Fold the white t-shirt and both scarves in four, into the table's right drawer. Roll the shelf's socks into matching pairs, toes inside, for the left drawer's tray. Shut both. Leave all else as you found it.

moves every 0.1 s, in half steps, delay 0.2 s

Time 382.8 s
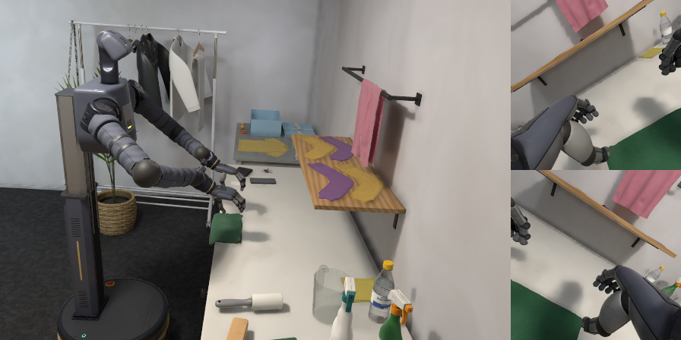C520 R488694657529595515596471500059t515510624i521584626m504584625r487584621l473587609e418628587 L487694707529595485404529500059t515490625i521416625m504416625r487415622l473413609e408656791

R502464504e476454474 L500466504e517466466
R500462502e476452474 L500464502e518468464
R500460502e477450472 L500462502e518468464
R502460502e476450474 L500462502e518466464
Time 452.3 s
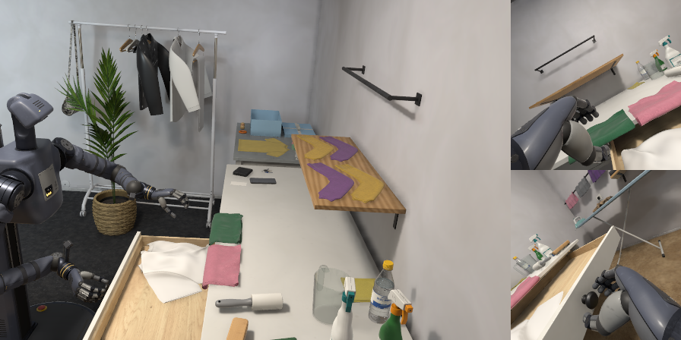C520 R370751588595530512512500401047t515516624i521578625m504578625r488578622l472580609e274729546 L430709672567572481427568500056t515488624i521418626m504418625r488418622l473415609e340702751

R501448492478486502500 L505502492t500501500i500499500r500499500
R505430492472484501500t500498500i500502500m500502500r500502500l500502500 L507504489t500501500i500499500m500498500r500499500l500499500
R507422493470482499500 L509504487i500499500r500499500
R511424493470482499500t500498500i500502500m500502500r500502500 L510504485t500501500i500499500l500499500
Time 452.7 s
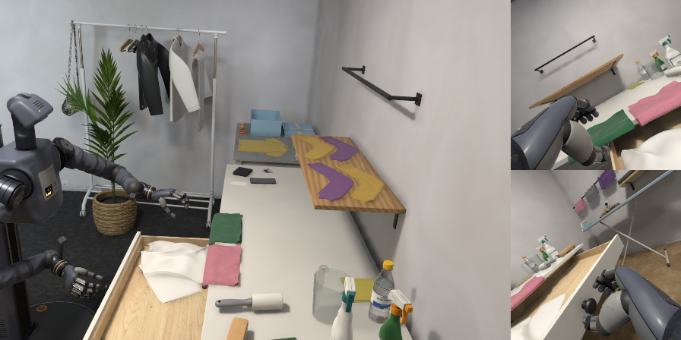C520 R368742587593532515520487403051t515514624i521580625m504580625r488580622l472582609e274725539 L431709671567572481427568500057t515489624i521417626m504417625r488416622l473414609e341703750

R515440495470482499500l500501500 L510506483t500501500
R518460498470484499500t500498500l500501500 L510506481498500498500i500499500m500499500r500499500
R528470497472484501500i500501500r500501500 L510508479498500496500t500501500
R540474498472482501500i500501500m500501500r500502500l500501500e542476464 L508508477501500494500t500501500i500499500r500499500l500499500
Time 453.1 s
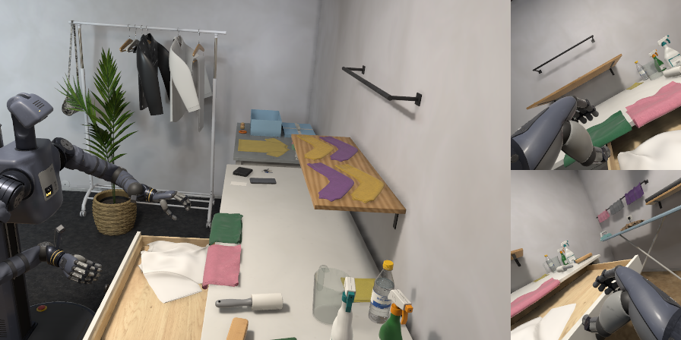C520 R371728586591537519533466412055t515512624i521582625m504582625r488582622l472584609e278719531 L433710667567572481427568500059t515490624i521416626m504416625r488415622l473413609e343705746

R551476497470482501500e550476465 L509508473
R559480496470482499500t500498500i500502500m500502500l500501500e549478471 L511510469500500496500t500501500i500499500r500499500
R565480496470482499500l500501500e551478475 L511510467499500494500
R569482497472482501500m500502500r500501500l500501500e550476477 L511510467t500501500i500499500m500499500
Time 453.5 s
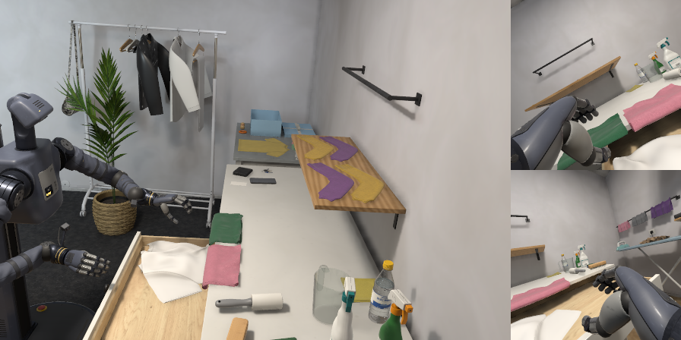C520 R380723585588542522544449426057t515511624i521583625m504583625r488584622l472586609e287715524 L435712662569570481429571500061t515491624i521415626m504415625r488414622l473412609e345708741

R573484497472484501500l500501500e552478481 L511512467500500496500
R575488497470484501500t500499500i500501500r500502500l500501500 L513512467501500494500t500501500r500499500l500499500
R575490497470482501500l500501500 L513514467
R573492497472482501500i500501500m500501500l500501500 L515514469500500496500e511508471
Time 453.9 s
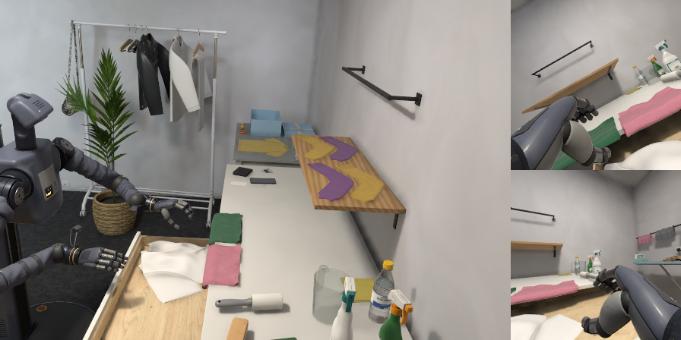C520 R395720585585548523552435445060t515510624i521584625m504584625r488585622l472587609e298710519 L437714654572567481432573500062t515492625i521414626m504414625r488414622l473412609e347712733

R570496499476486500500i500501500 L515514471501500494500e511506473
R568502499480488498500t500499500r500501500 L517514473t500501500i500499500m500499500
R570506501484490498500 L518518476500500496500
R570510499486492499500i500501500m500501500l500501500e543504514 L520520476500500496500
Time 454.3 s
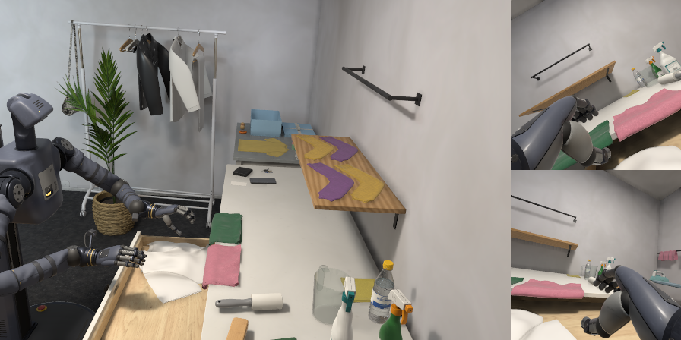C520 R411719584582553523558426466061t515509624i521585625m504585625r488586622l472588609e307708519 L441717648574564481435576500063t515492625i521414626m504414625r488413622l473411609e349713727

R572514501484492498500e545506516 L523524474498500496500
R574518501484492498500t500499500i500501500e544508520 L525524474499500494500
R576522499486492499500e544512524 L525526474
R578524502486492499500i500501500m500501500r500501500e545512529 L526526476500500496500
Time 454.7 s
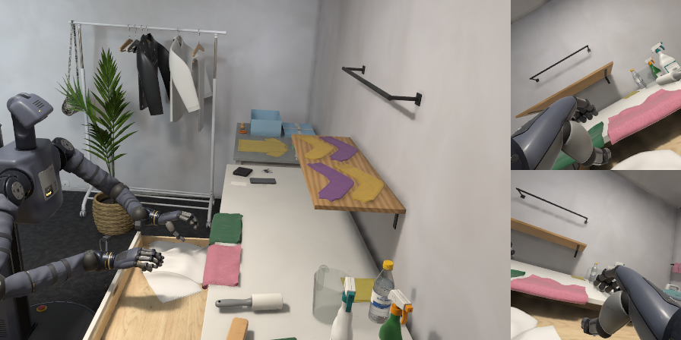C520 R426721584581555522559422479063t515508624i521586625m504586625r488587622l472589609e317709522 L445721642576562480437578500064t515493625i521413626m503414625r488413622l473411609e351716720

R580528502484492498500e547514535 L528528477501500494500
R580530502484492496500t500499500l500501500e548514541 L530530477t500501500i500499500m501499500r500499500l500499500
R582536502486492497500e550516547 L530530477500500496500
R578534502486492499500 L528528479500500496500m500499500
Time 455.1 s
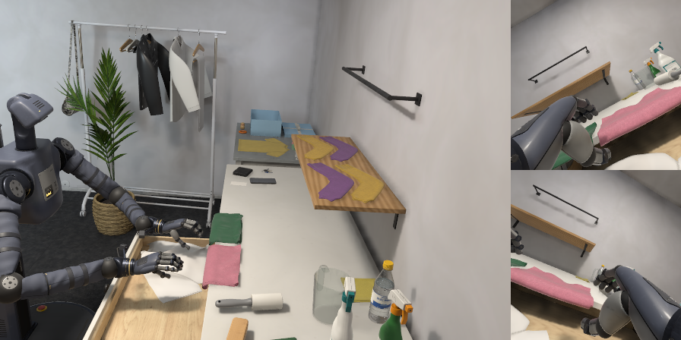C520 R444727583580556521559420491064t515508624i521587625m504587625r488587622l472589609e327712529 L451727637578559481440580500064t515493625i521413626m504414625r488413622l473411609e352717711

R548522503 L517518488
R516508502
hold
hold
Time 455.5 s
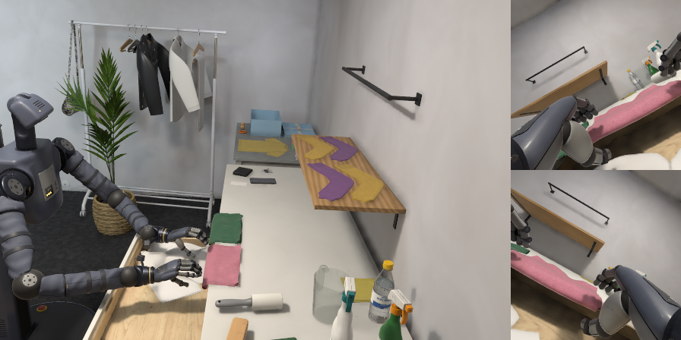C520 R457732583579557520558419500065t515507624i521587625m504587625r488587622l472590609e334714536 L456732633579558481441581500066t515493625i521413626m504413625r488412622l473410609e353717705

hold
hold
L502500502
L502500502
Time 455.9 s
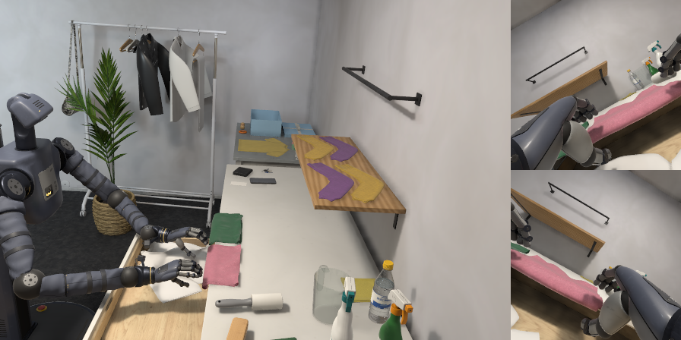C520 R457732583580557520558419500065t515507624i521587625m504587625r488587622l472590609e334714536 L456732633579558481441581500066t515493625i521413626m504413625r488412622l473410609e353717706

L502500502
hold
hold
R510504503 L512504501
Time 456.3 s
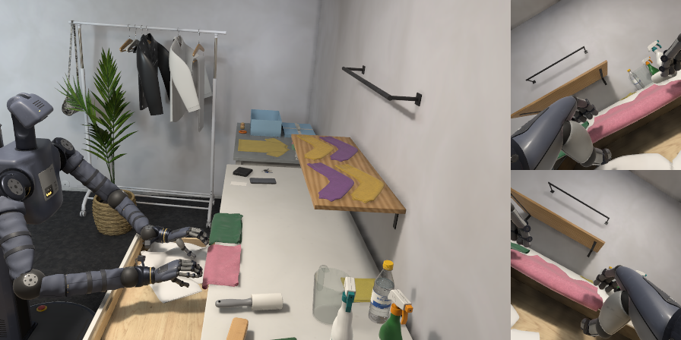C520 R457732583580557520558419500065t515507624i521587625m504587625r488587622l472590609e334714536 L457732633579558481441581500066t515493625i521413626m504413625r488412622l473410609e353716706

R522506504 L522508500
R528506505 L526510501
R526506503 L526508501
R524504504 L524504500
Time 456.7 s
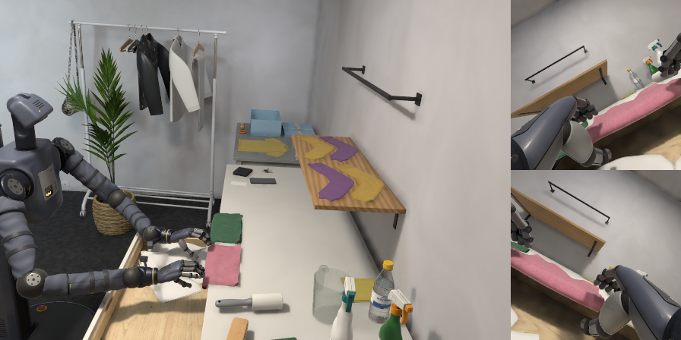C520 R460734584580557520558419500065t515507624i521587625m504587625r488587622l472590609e337715540 L460734634579558481441581500066t515493625i521413626m504413625r488412622l473410609e355715703

R524502502 L524502500
R526502503 L526502501
R528502501 L526502501
R528502501 L528502501500500498500
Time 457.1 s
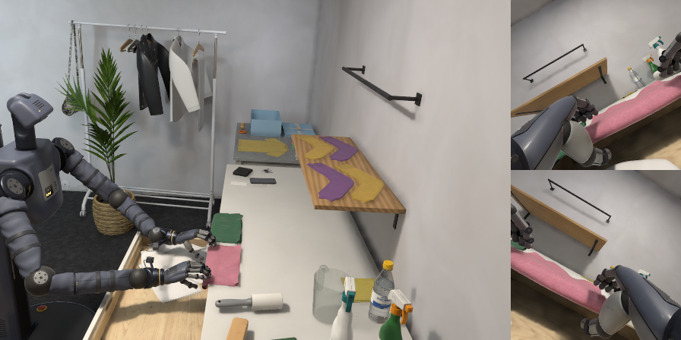C520 R466734584580557520558419500065t515507624i521587625m504587625r488587622l472590609e341715544 L466734633579558481441581500066t515493625i521413626m504413625r488412622l473410609e357713699

R526502501 L526502501
R522500500 L522502500
R516500500 L516500500
R508498501 L508498501
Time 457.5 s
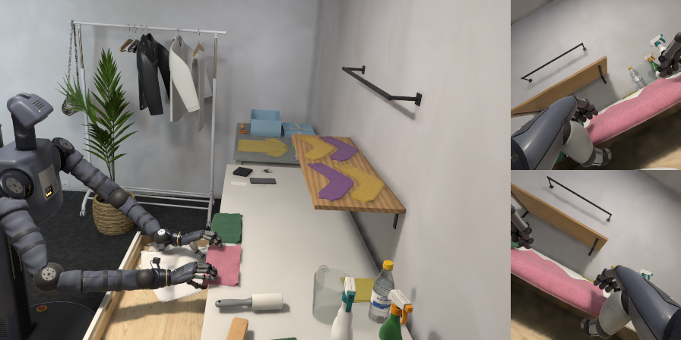C520 R471735584580557520558419500065t515507624i521587625m504587625r488587622l472590609e345714548 L472735633580557480442581500066t515493625i521413626m504413625r488412622l473410609e360710694

R502500500
hold
Rt500501500i500499500m500499500r500499500 Lr500501500l500502500
L502500500t501493500i500503500m500502500
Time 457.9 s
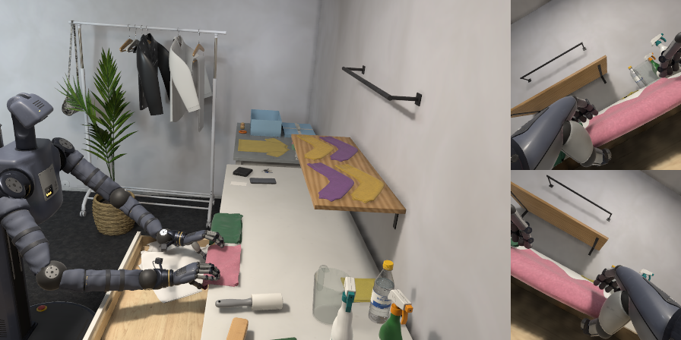C520 R473735584580557520558419500065t515507624i521587625m504587625r488587622l472590609e346713549 L473735633580557481442581500066t515493625i521413626m504413625r488412622l473410609e360709693

R500498500t500503500i500496500m500497500r500496500l500496500 Lt500497500m500503500r500503500l500502500
R500496500t500509500m500498500r500497500 L500496500t500494500m500502500r500503500l499502500
R498492500t500505500i500497500m500497500r500497500l500498500 L498492500t501484498i500509499m500506499r500507500l500506500
R498490502t500506500i500496500r500494500l500494500 L496490502t500499500i500501500m500501500
R496490502t501514499i500491500m500495500r500493500l500493500 L496490502t501490499i500507500m500505500r500506500l500506500
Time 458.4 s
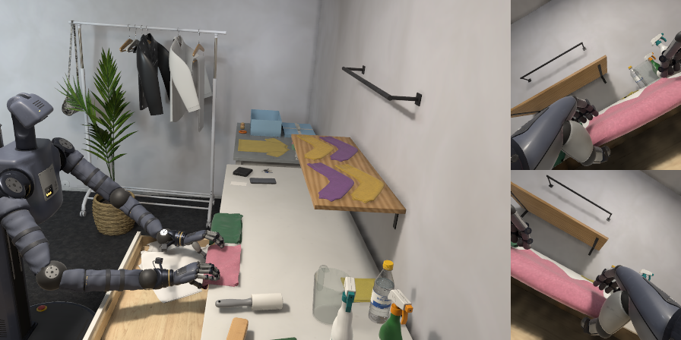C520 R473734584580557520558419500057t515512624i521583625m504584625r488584622l473586609e346714548 L473734633580557481442581500058t515488625i521416626m504415625r488415622l473413609e360709694

R496490502t500502500i500496500r500496500l500495500 L496490502t499504500i500502500r500502500l500502500
R496490500t500501500i500496500m500495500r500497500l500497500 L496490500t500496500i500504500m500501500r500503500l500503500
R496490500m500496500 L496490500t501485498i500509499m500504500r500504500l500504500
R496490500t500505500i500497500m499500500r500495500l500495500 L496490500t500498500i500504500m500505500r500505500
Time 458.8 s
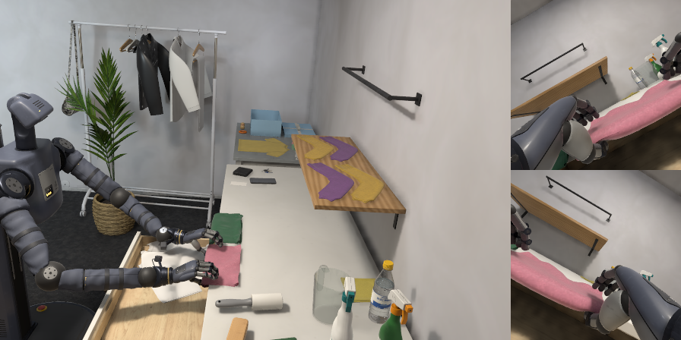C520 R472732585580557520558419500043t515520624i521577625m504580625r488578622l473580609e345714548 L472732634580557481442581500045t515481624i521422625m504420625r488421622l473420609e360710695

R496492500t500501500i500497500m500498500r500497500l500497500 L496492502
R496494500t500504500i500497500r500495500l500495500 L496494500t499505501i500501500m500505500r500504500l500504500
R498496500t501513498i500492499m500495500r500496500l500496500 L498496500i500502500m500505500
R498496500t500503500i500495500r500495500l500496500 L498496500t500494500i500503500m500501500r500504500l500504500
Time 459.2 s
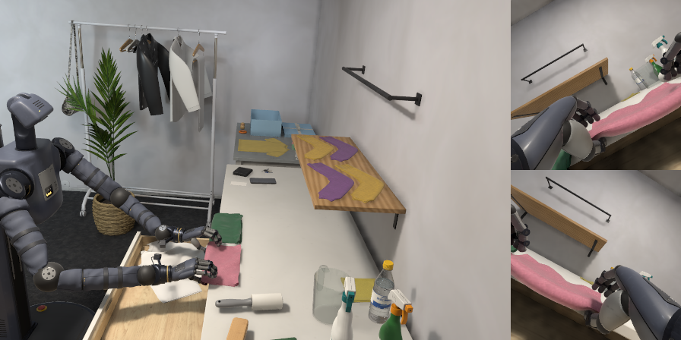C520 R471730584580557520558419500040t515520624i521574625m504577625r488574622l473576609e345714547 L471730634580557481442581500037t515478624i521427625m504425625r488426622l473423609e360710696

R498494500t500502500m500496500r500497500 L498496502t500498500m500502500l500503500
R496496502t499499501i500498500m500496500r500496500l500496500 L498496502t500494499i500503500m500502500r500505500l500505500
R498496502i500498500m500496500 L498496500t501485496i500508498m500506499r500504500
R498498500i500496500m500496500r500496500l500495500 L498498500t500497500i500504500m500505500r500504500l500504500
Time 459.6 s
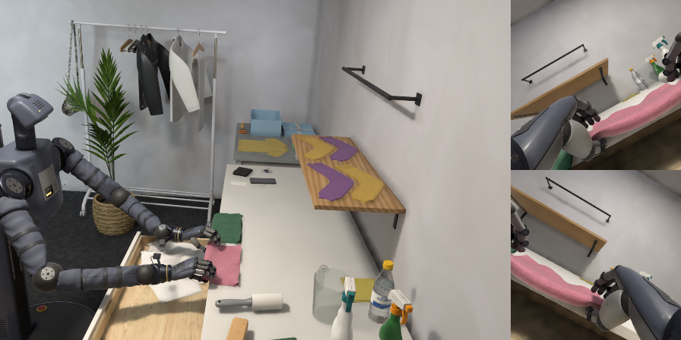C520 R471729584580557520558419500030t515525624i521569625m504572625r488569622l473572609e344713546 L471729634580557481442581500031t515475624i521430625m504428625r488430622l473428609e360710697

R498496500t500503500m500496500 L498498500t500500501i500503500m500504500
Rm500496500 L498498500i500501501m500504500
Rt500501500i500501500m500499500r500498500 L498498500t501491498i500505499r500503500l500503500
Rt501510498i500494499m500498500r500496500l500497500 Lt502476491i499512496m500506498r500504500l500504500
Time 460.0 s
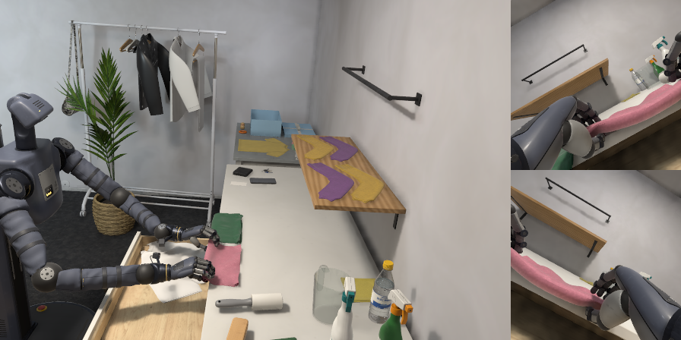C520 R470729584580557520558419500024t515528624i521565625m504567625r488565622l473567609e344713545 L470729633580557481442581500021t515470624i521435625m504434625r488435622l473433609e360710697

Rt502523492i499487496m500495498l500496500 Lt500501500i500499500m500499500r500501500l500501500
Rt504532487i499482494m500492497 Lt500494498i500504499m500502499r500504500l500504500
R498498500t503526488i499485494m500492497r500497500l500497500 L498500500t501489496i500507498m500504499
Rt503520491 Lt503474488i500515495m501508497
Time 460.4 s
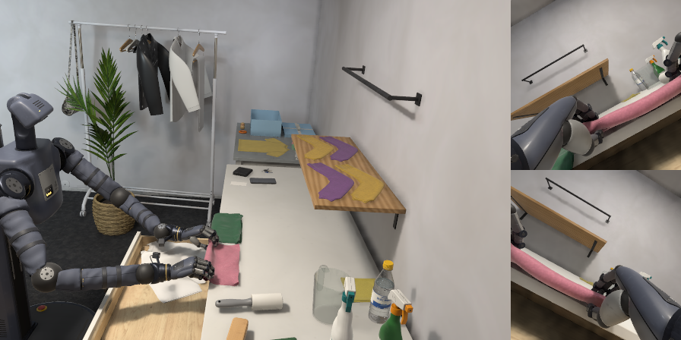C520 R470729584580557520558419500005t516541621i521558623m504563624r488562622l473564609e344713545 L470729633580557481442581500008t516461621i521439624m504437624r488437622l473435609e359710697

R496500500t503519491i500485495m500495499r500496500l500497500 L498500502
R496502500t503520490i500484494m501494499 L496500502i499513495m500506498r500502500l499502500
R496504500t503520490i500482494r500496500l500497500 L496502500t502480490
R498504500t503521489m500493498l500497500 L498504500i499515495m500507499r500503500l500502500
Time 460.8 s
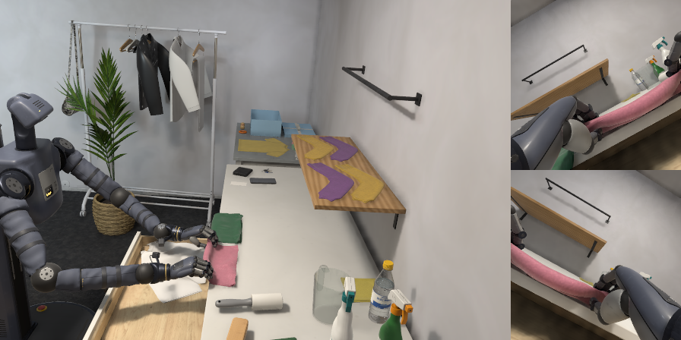C520 R470729584580557520558419500001t516544620i521560624m504560623r488559622l473561609e344713545 L470729634580557481442581500000t516456620i522441624m505440623r488440622l473439609e359711698

Rt503522489i498481493r500497499 L498504500l500502500e504496504
R498502500t502523488m500493497r500497499l500498500 L498504500t503479489i499516494m501507498r500503500
Rt502524488i498481492r500497499l500498500 Lt503478489i498517494m500508497l500502500
Ri500480492m501493498r500497500 Lt503477489l500502500
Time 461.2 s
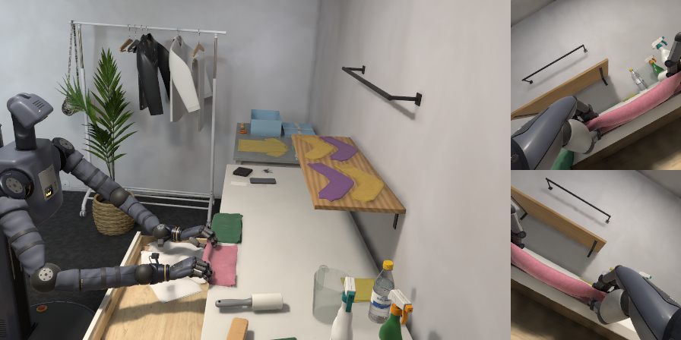C520 R469730584580557520558419500000t516543621i521559625m504558624r488557622l473557609e343714545 L469730633580557481442581500000t516456620i522441624m504441624r488443622l472441609e360710698

Lr500502499
R500502500r500497499l500499500 Lt504476488i501518493m501508497r500502499l500502500
Rt502526487i495480492m500492497r500496499l500499500 Li501519492m501509496r500503500
hold
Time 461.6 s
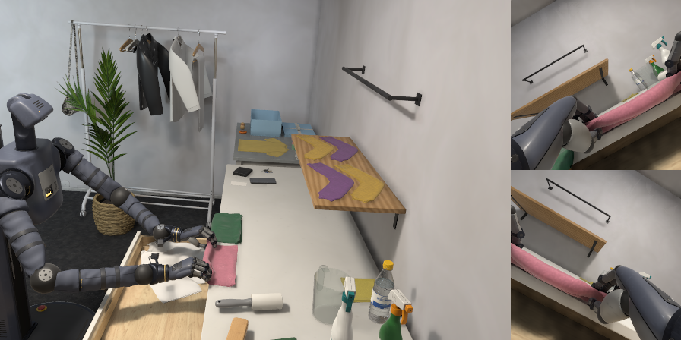C520 R469730584580557520558419500000t518543621i525558626m505558624r487556623l473556609e343714545 L469730633580557481442581500000t515456621i519441625m504442624r487444622l472443609e360710698

Rl500499500 Lt503475487l500501500
Rt503526486i498478491m500492496r501497499l500498500 Lr500502499
Rt503527486
hold
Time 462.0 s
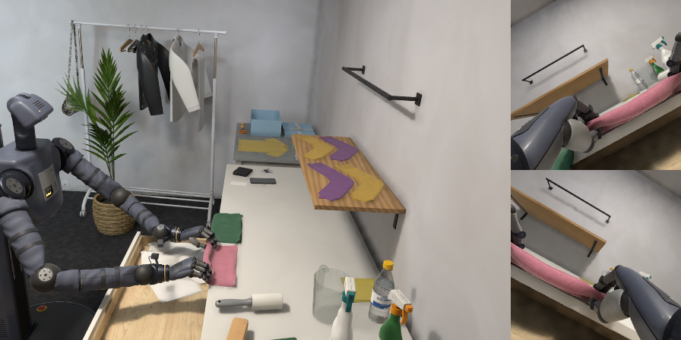C520 R469730584580557520558419500000t516543622i520559626m504557625r487554622l473555609e343714545 L469730633580557481442581500000t517456621i522441625m504442625r487445623l473445609e360710698

hold
Ri504477491
R500494500500500502500m501492497r500497499 L498494500500500502500
R498482500499500506500 L498484500499500506500
R496472498499500508500 L496474500499500508500i498520492
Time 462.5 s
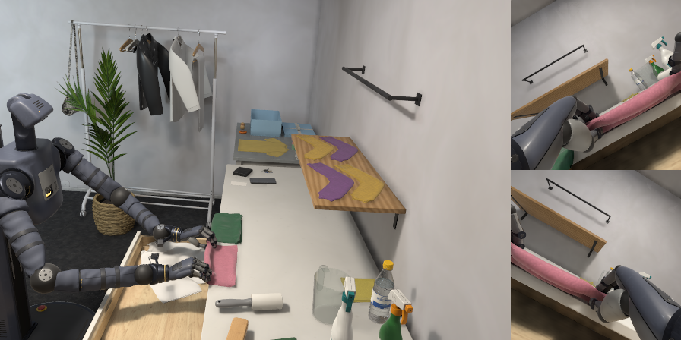C520 R469730584580557520558419500000t515544622i516559626m503557624r488553622l473553609e343713544 L469730633580557481442581500000t517456621i522441625m504442625r487445622l473445609e360710699

R494468499499500508500 L492470499499500510500
R490470501499500510500 L490470501499500510500
R488470501501500510500 L490468501501500508500r500502500
R488470501501500510500 L488468501501500508500m500510497
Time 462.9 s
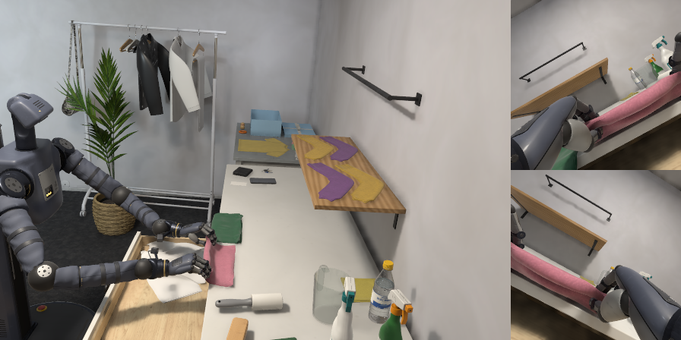C520 R468724584576561520563422500000t515543622i516559626m504556625r487552622l473553609e346704537 L468725633576562480437577500000t517456622i522441626m504442624r487445622l473445609e360709702

R486470501499498510500 L486468501499500510500
R486468501499498508500 L486470503499500510500l500501500
R484468502501500508500 L484470502501500510500t503474486m501509495r501502499
R482468504501500510500 L482468502501500508500i498520492m501509495
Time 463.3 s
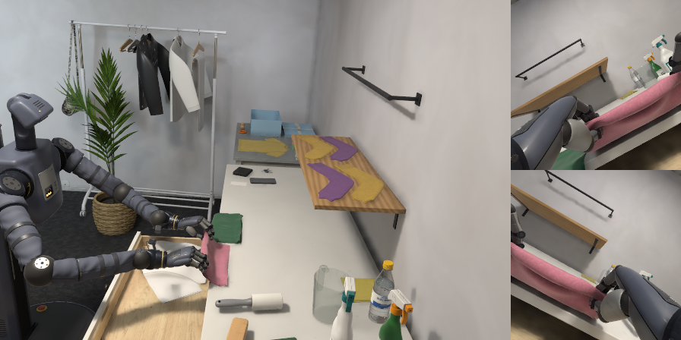C520 R465718584572567520568427501000t515543622i516559626m504556625r487552622l473553609e347695530 L465718633572567480432573500000t517456622i522441626m504443625r487446623l473445609e362707705

R480468504499500510500 L478466502499500508500
R476468504499500510500 L475468506499500510500e508482523
R471468505501500510500 L471468507499500510500
R467466507501500510500 L467468507501500510500
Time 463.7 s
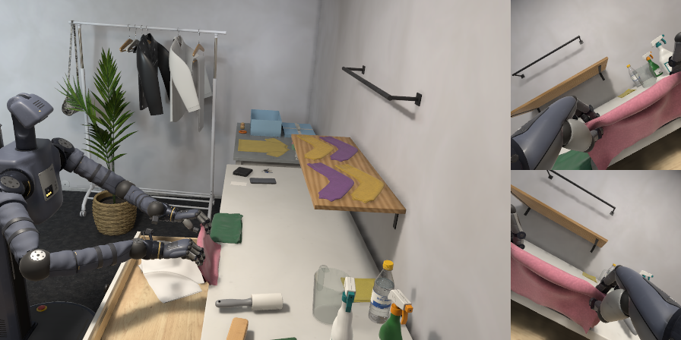C520 R461712585567571520573432500000t515543622i516559626m504556625r487552622l473553609e347687526 L460712634567572480427568500000t518456622i523441626m504443625r488447622l473446609e363704709

R463466508499500510500 L465468509501500510500
R461466510499500510500 L463466508499500510500
R461468512499500510500 L461466510499500510500
R459466510499500510500e492462483 L457466510499500510500
